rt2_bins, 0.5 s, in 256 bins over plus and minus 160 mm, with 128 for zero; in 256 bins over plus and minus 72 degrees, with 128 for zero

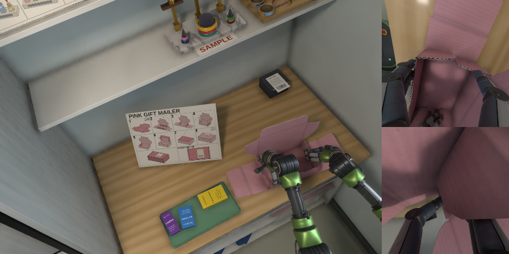R 678 -123 40, 72 28 -64, -17 96 24, 0, tips 0 -6 145, 12 9 146, -12 9 146. L 672 106 79, 9 0 -100, 100 4 9, 114, tips 0 66 147, 12 -63 149, -12 -67 148. Base. Camera 181 512 1411, 55 -13 -83, -42 -90 -14

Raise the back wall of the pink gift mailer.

0 128 128 130 128 128 128 249 128 117 131 128 145 136 128 142 134 127 128 128 128 128 128 0 128 138 125 128 120 126 128 120 126 128 128 128
